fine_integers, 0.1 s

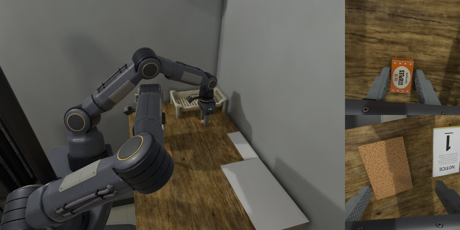R 346 163 1032, -2 28 -96, -4 96 28, 101. L 588 367 934, 0 0 -100, -17 99 0, 39. Base. Camera 406 -495 1572, 2 82 -57, 100 -4 -3
34647,16275,103159,681,-31007,-4381,10092,58833,36695,93443,2710,-31270,14,3885,0,0,0

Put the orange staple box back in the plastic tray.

34629,16267,103167,682,-31008,-4392,10092,58874,36583,93429,2712,-31286,5,3885,4,2,0
